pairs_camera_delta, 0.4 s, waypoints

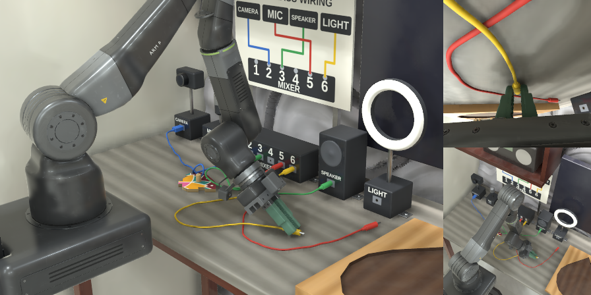R 145 165 1381, 64 77 -7, 49 -33 81, 11. Base. Camera 679, -3 -93 -36

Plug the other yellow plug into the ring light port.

position x=+17 y=-57 z=-18 rotation rx=-1.0 ry=-6.7 rz=-4.6 grip=-11 | base forward=+0 left=+0 turn_left=+0.0
